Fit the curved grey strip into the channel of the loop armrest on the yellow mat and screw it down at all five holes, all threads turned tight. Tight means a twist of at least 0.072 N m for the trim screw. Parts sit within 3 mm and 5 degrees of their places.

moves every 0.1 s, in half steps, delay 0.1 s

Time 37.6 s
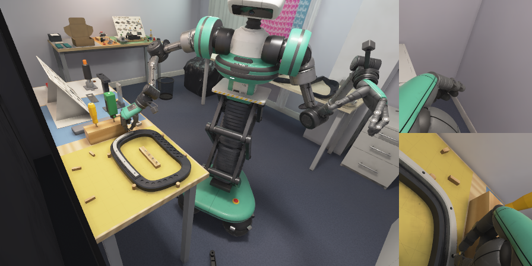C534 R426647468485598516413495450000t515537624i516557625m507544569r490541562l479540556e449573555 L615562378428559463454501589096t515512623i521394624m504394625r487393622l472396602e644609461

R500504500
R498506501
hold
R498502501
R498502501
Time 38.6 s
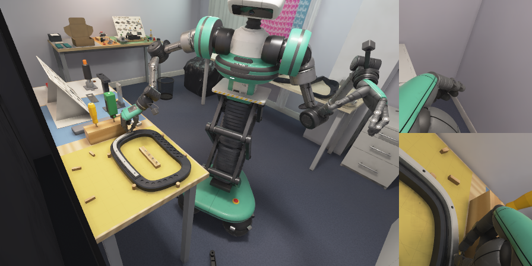C534 R426649469484598514414493450000t515537624i516557625m507544569r490541562l479540556e450574555 L615562378428559463454501589096t515512623i521394624m504394625r487393622l472396602e644609461

R500500500
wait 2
R500504500
R500506500
R500508500
R500506500
hold
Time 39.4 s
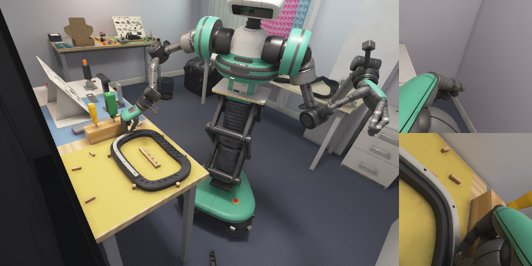C534 R426650469484598515414493450000t515537624i516557625m507544569r490541562l479540556e450575555 L615562378428559463454501589096t515512623i521394624m504394625r487393622l472396602e644609461

hold
Rt500501500i500499500
Rt500499500i500499500
Ri500501500
Rt500498500i500501500
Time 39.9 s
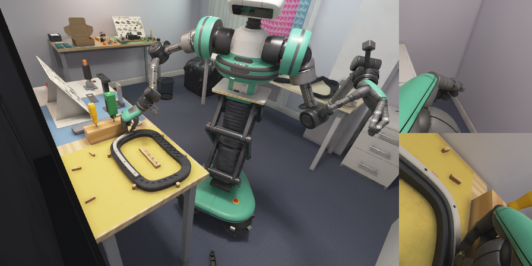C534 R426651469484598514414493450000t514537624i516558626m507544569r490541562l479540556e450575555 L615562378428559463454501589096t515512623i521394624m504394625r487393622l472396602e644609461

Rt500497500i500502499
Rt500496500i499503499
Rt500495501
Rt500495501
R503490501t501495501i500501501
